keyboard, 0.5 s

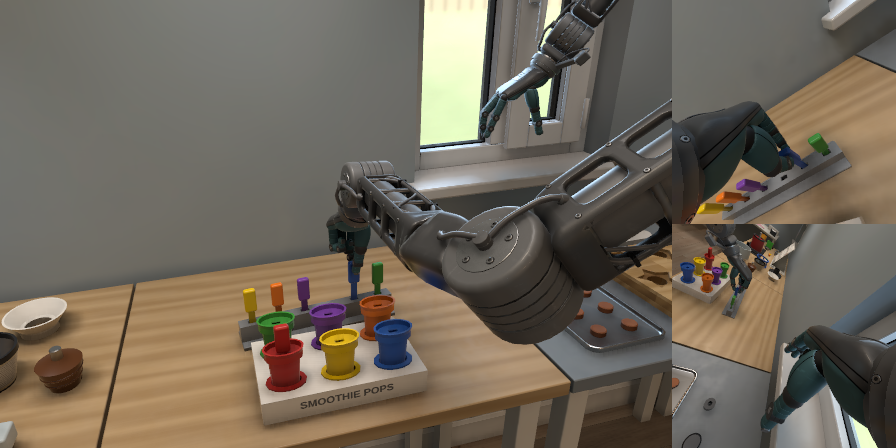R 387 275 1121, 0 100 0, -100 0 0, 96, tips 15 -12 123, 21 106 124, 4 106 125, -13 107 122. L 17 453 845, -1 100 0, 34 0 -94, 1, tips 14 -33 124, 16 -56 126, 7 -44 70, -10 -41 62. Base. Camera 568, -1 40 92, 100 4 0

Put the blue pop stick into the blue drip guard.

L> d12 r94 s44 e2 x1 thumb 1 0 0 middle 0 0 -3 ring 0 0 -2
